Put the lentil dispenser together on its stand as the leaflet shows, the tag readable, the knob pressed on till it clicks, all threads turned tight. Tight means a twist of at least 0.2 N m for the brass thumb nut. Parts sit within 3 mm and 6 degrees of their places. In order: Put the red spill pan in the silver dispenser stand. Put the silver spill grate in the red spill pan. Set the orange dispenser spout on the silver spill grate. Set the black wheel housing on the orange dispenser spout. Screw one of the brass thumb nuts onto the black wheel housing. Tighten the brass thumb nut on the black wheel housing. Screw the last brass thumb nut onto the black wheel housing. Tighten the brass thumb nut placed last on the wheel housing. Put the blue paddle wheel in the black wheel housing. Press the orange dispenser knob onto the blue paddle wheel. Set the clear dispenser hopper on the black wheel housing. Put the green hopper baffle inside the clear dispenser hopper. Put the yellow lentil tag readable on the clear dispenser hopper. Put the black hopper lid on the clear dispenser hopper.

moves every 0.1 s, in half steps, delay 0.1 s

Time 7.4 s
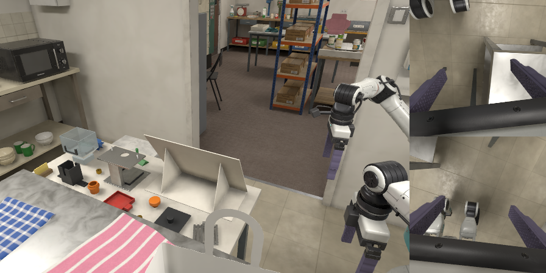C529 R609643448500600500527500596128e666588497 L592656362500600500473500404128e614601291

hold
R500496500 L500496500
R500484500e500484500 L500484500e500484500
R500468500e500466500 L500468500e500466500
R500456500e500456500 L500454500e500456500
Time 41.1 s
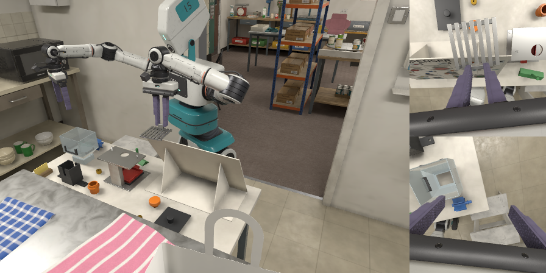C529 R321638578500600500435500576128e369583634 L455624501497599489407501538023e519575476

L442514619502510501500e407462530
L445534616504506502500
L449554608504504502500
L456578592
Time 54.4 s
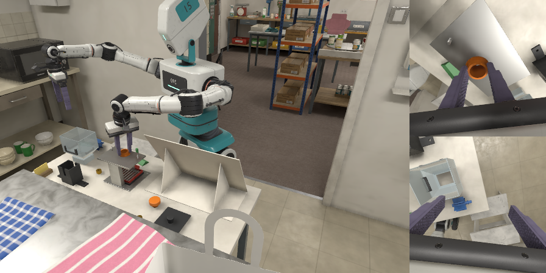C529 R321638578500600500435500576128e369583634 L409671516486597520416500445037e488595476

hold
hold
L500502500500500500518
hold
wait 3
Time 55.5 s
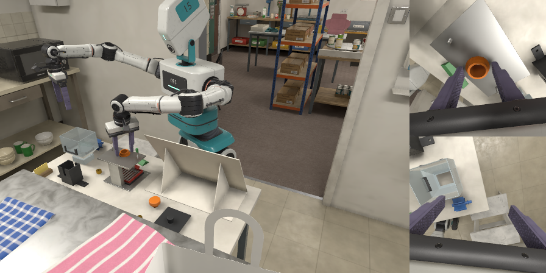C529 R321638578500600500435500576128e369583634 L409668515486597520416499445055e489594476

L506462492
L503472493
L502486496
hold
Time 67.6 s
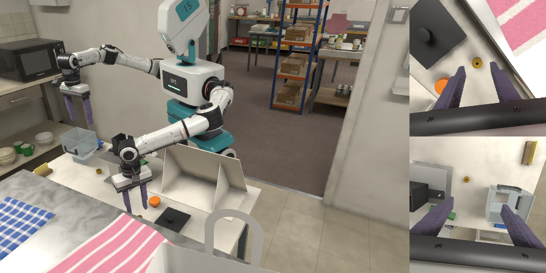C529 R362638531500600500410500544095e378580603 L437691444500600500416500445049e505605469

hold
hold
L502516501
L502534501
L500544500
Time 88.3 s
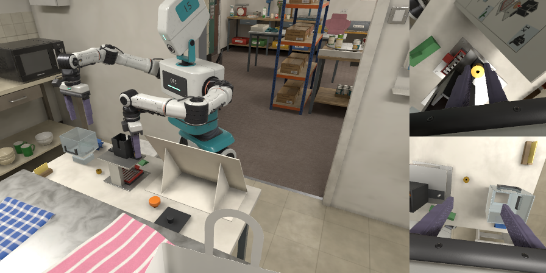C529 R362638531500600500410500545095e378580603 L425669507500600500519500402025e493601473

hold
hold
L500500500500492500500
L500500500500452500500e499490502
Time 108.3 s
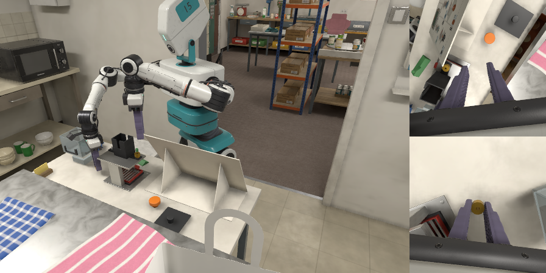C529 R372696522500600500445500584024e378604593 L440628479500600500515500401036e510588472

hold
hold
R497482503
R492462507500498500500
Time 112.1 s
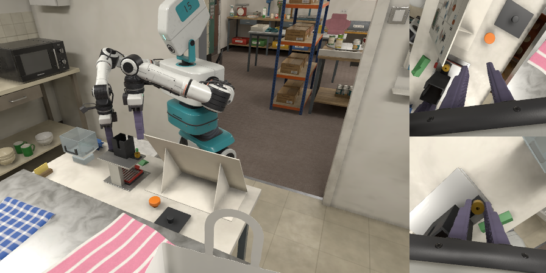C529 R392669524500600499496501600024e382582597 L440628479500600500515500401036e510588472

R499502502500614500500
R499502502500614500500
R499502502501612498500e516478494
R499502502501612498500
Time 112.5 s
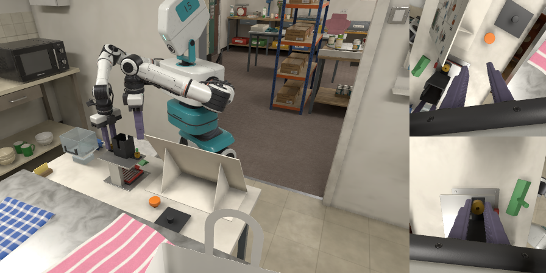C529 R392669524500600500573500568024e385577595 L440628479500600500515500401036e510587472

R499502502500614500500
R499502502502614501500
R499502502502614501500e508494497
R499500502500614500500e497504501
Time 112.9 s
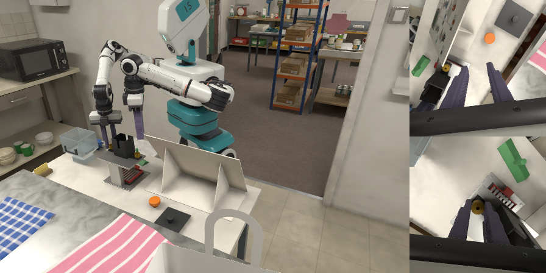C529 R392669524500600500599500488024e388573594 L440628479500600500515500401036e510588472

R499500502500614500500e497502501
R501500503500614500500e501498498
R501500503501614498500e498502499
R501500503501612498500 L500500500
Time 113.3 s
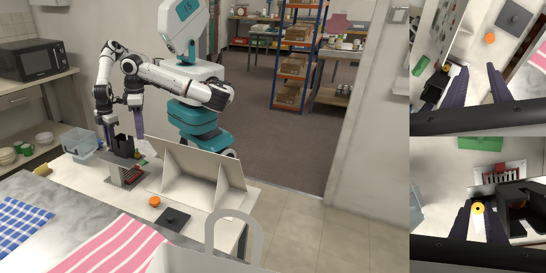C529 R392669524500600500555500417024e388574594 L440628479500600500515500401036e510587472

R501500503500612500500e500500500
R501500503500614500500e497502501
R502500501501614498500e500502500
R502500501500606500510
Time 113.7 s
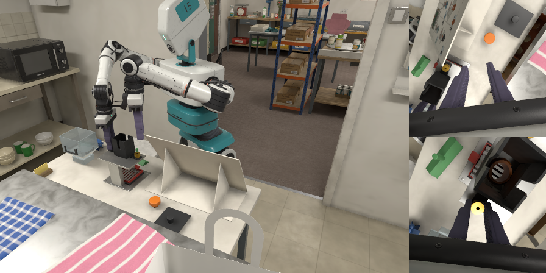C529 R392669524500600500463500407024e388573594 L440628479500600500515500401036e510588472

R500500500500566500507
hold
R500500500
R500500500500492500500
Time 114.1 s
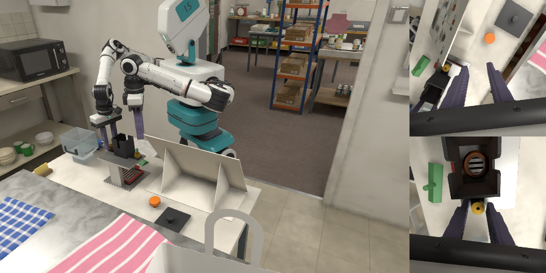C529 R392669525500600500437500422032e389572594 L440628479500600500515500401036e510588472

R500500500500454500500
R500500500500412500500
R500500500500392500500
R500500500500388500500
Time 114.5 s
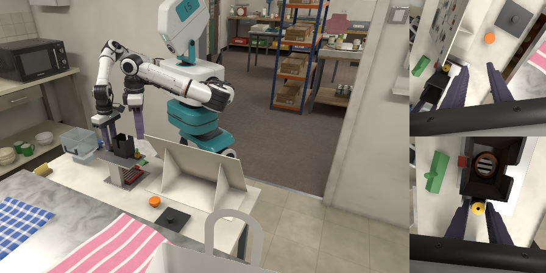C529 R392669525500600500488500401031e386576595 L440628479500600500515500401036e510588472

R500500500500388500500
R500500500500388500500
R500500500500388500500
R501500498500390500500
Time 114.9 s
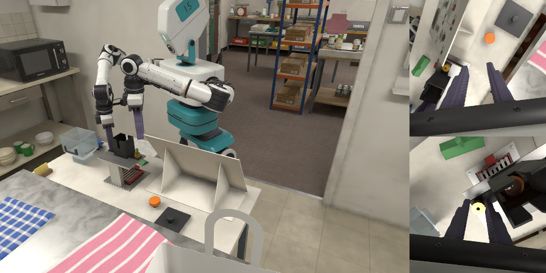C529 R392669525500600500559500419031e382581596 L440628479500600500515500401036e510588472

R500500500500390500500e490516502
R500500500500388500500
R500502500500388500500
R500500500500388500500
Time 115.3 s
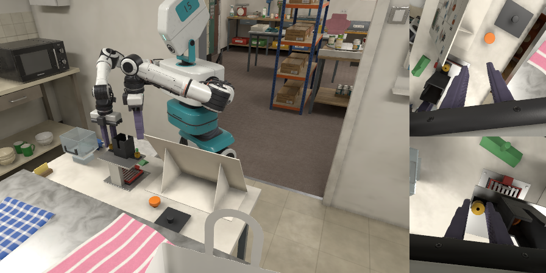C529 R392669525500600500600500501031e380585597 L440628479500600500515500401036e510587472

R500500500500390500500
R500500500500390500500e496512500
R500500500500388500500
R501500498500388500500
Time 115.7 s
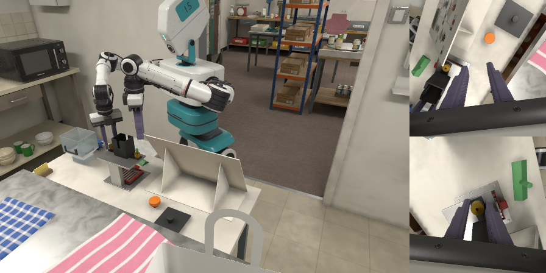C529 R392669525500600500573500568031e378589598 L440628479500600500515500401036e510588472

R500500500500388500500
R500500500500388500500
R500500500502390501500e498508499
R500502500502390501500
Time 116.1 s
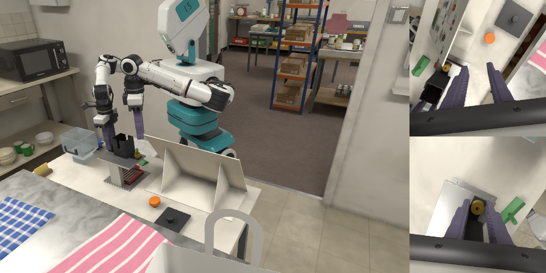C529 R392669525500600500497500600031e377592598 L440628479500600500515500401036e510587472

R500500500500388500500
R499500502500388500500
R499500502500388500500
R501500498500396500486
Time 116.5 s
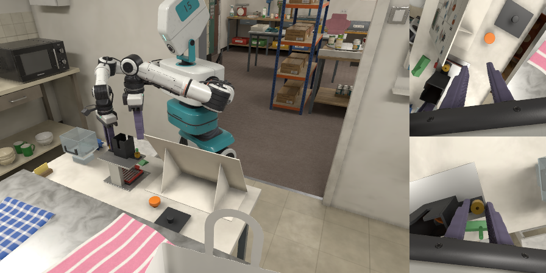C529 R392669525500600500416500555031e376595598 L440628479500600500515500401036e510587472

R500500500500436500500
hold
R500500500
hold
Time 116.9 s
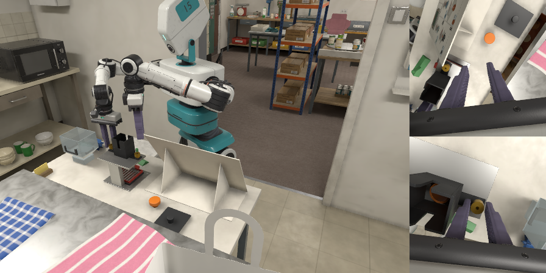C529 R392669525500600500404500529025e376596598 L440628479500600500515500401036e510587472

R500500500500500500500
R500500500500508500500
R500500500500546500500e503490497
R500500500502588501500
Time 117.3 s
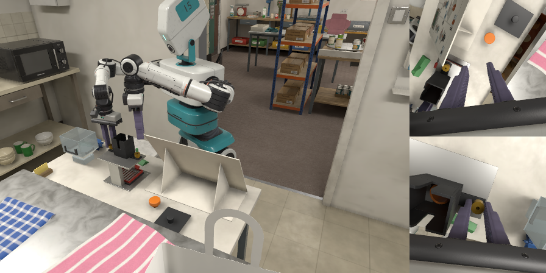C529 R392669525500600500414500551025e376595598 L440628479500600500515500401036e510587472

R498500499502608501500
R498500499500612500500
R498500499500612500500e504482500
R497500501500612500500
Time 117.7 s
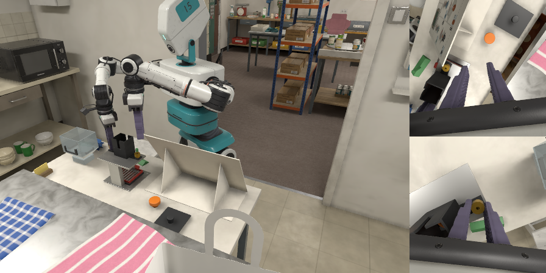C529 R392669524500600500471500596025e377592598 L440628479500600500515500401036e510587472

R497500501500612500500
R497500501500612500500
R497500501502612501500
R499500502502612501500
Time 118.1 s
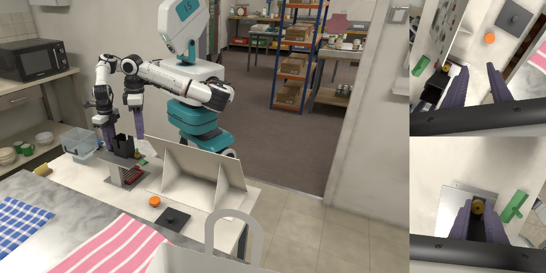C529 R392669524500600500553500585025e378590597 L440628479500600500515500401036e510587472

R499500502500612500500e507480499
R498500504500610500500
R498500504502610501500
R498500504502612501500
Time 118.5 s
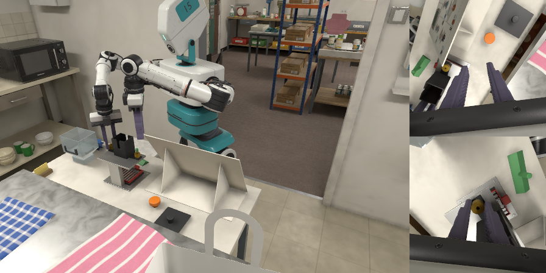C529 R392669524500600500599500517025e379586597 L440628479500600500515500401036e510587472

R500500504500612500500e510478498
R500500504500612500500
R501500503503612499500
R501500503501612498500
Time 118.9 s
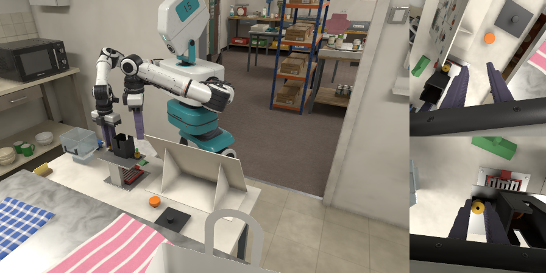C529 R392669524500600500577500437025e382582596 L440628479500600500515500401036e510587472

R501500503500612500500e515476496
R501500503500610500500
R501500503500610500500
R501500503501612498500
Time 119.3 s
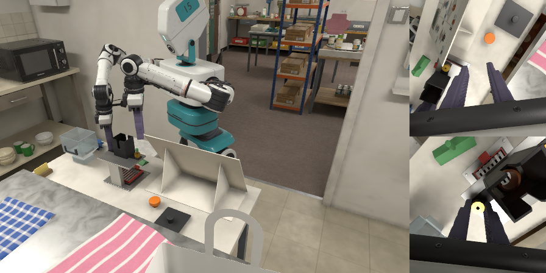C529 R392669524500600499504499400025e385577596 L440628479500600500515500401036e510588472

R502500501501612498500
R502500501502604501510
R502500501502564501507
R502500501500522500500
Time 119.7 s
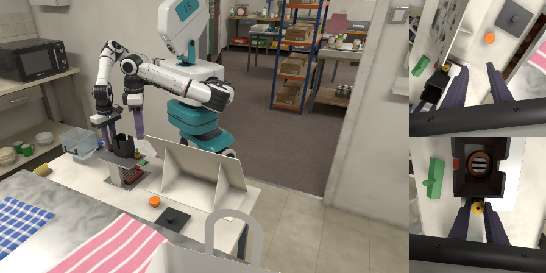C529 R392669525500600500438500421025e388574594 L440628479500600500515500401036e510588472

hold
hold
hold
R500500500500452500500e496504500
R500500500500406500500
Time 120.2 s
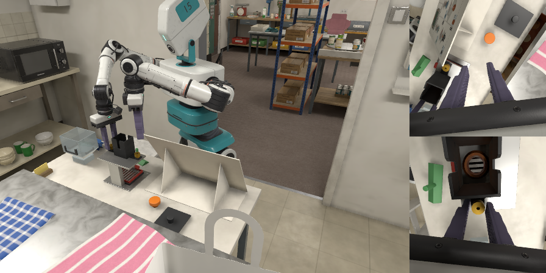C529 R392669525500600500441500419032e388574594 L440628479500600500515500401036e510587472

R500500500500390500500
R498500499500388500500
R498500499500388500500
R500500500500390500500
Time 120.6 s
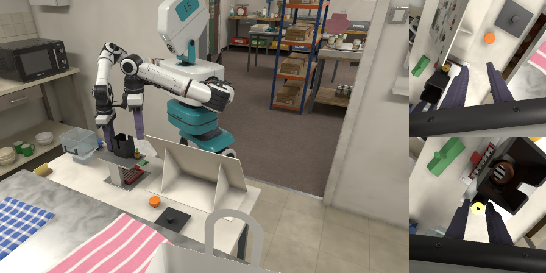C529 R392669524500600500520500402032e383579596 L440628479500600500515500401036e510587472

R500500500500390500500
R500500500500388500500
R500500500500388500500e492514503
R500500500500388500500
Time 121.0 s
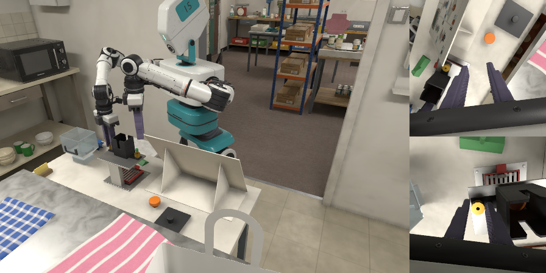C529 R392669525500600500587500451032e381583597 L440628479500600500515500401036e510587472

R500500500500390500500
R500500500500390500500
R500500500500388500500
R500500500500388500500
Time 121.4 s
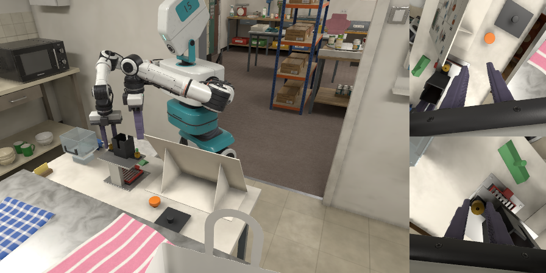C529 R392669525500600500595500532032e379588597 L440628479500600500515500401036e510587472

R500502500500388500500e495512502
R500500500500388500500
R500500500500390500500
R500500500500390500500
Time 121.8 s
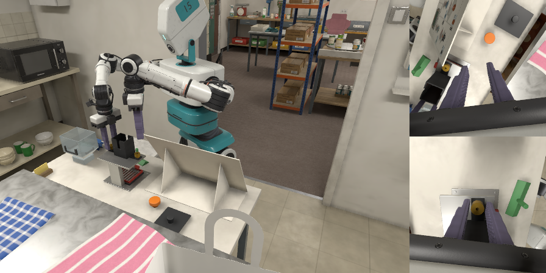C529 R392669525500600500538500593032e378591598 L440628479500600500515500401036e510587472

R500500500500388500500
R500500500500388500500e498508499
R500500500500388500500
R500500500500390500500
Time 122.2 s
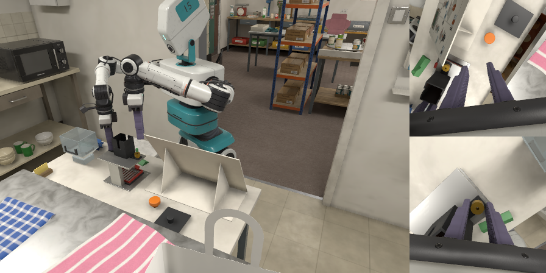C529 R392669524500600500456500590032e377593598 L440628479500600500515500401036e510587472

R500500500502390501500
R500500500500396500486
R502500501500434500500
hold
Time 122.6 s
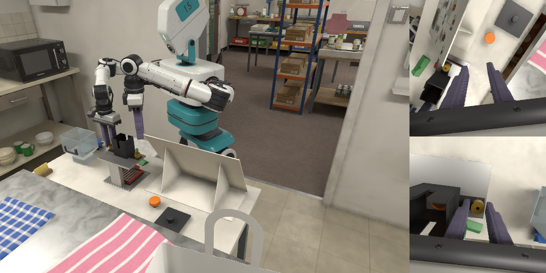C529 R392669525501600500406501533032e376596598 L440628479500600500515500401036e510587472

hold
hold
hold
R498500499500508500500
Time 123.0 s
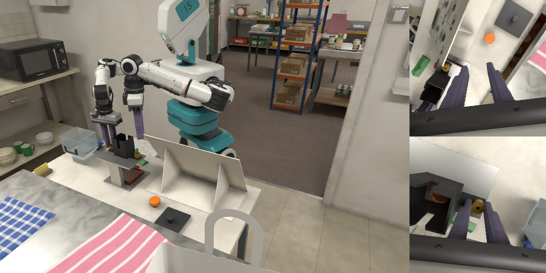C529 R392669525500600500404500529025e376596598 L440628479500600500515500401036e510587472

R498500499500546500500
R498500499500590500500e503488499
R498500499500608500500
R498500499500612500500
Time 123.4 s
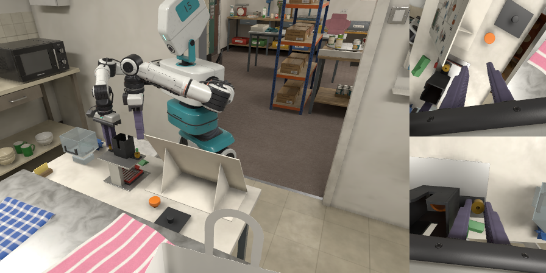C529 R392669525500600500427500568025e377594598 L440628479500600500515500401036e510587472

R498500499500612500500e504484500
R498500499500612500500
R497500501500612500500
R497500501500612500500
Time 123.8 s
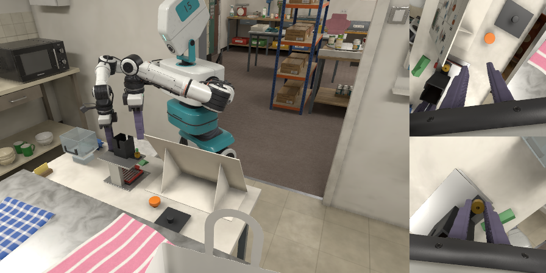C529 R392669524500600500503500600025e377591598 L440628479500600500515500401036e510587472

R497500501500612500500
R497500501500612500500e507480499
R498500504500612500500
R498500504500612500500
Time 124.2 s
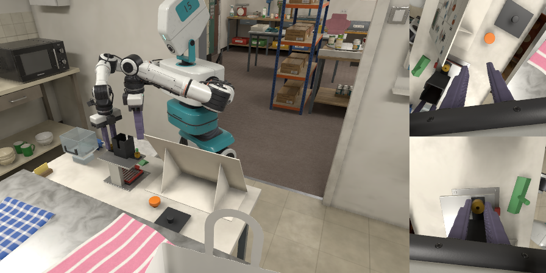C529 R392669524500600499583500555025e379588597 L440628479500600500515500401036e510587472

R498500504500612500500
R498500504502612501500
R500500504503612499500e511478496
R500500504501612498500
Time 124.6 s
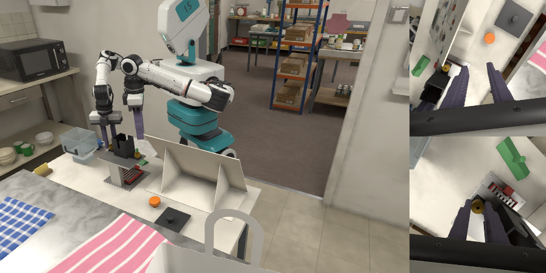C529 R392669524500600500599500484025e380584597 L440628479500600500515500401036e510587472

R500500504500612500500
R501500503501610498500
R501500503501610498500
R501500503501612498500e518474495
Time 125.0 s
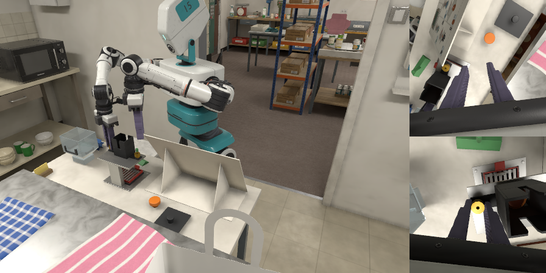C529 R392669524500600499554500416025e382580596 L440628479500600500515500401036e510587472

R501500503500612500500
R501500503502612501500
R502500501501612498500
R502500501501604498510
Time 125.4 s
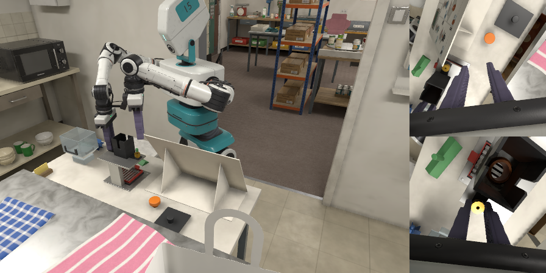C529 R392669524500600500472500404025e386575595 L440628479500600500515500401036e510587472

R502500501500564500507
R502500501502522501500
hold
hold
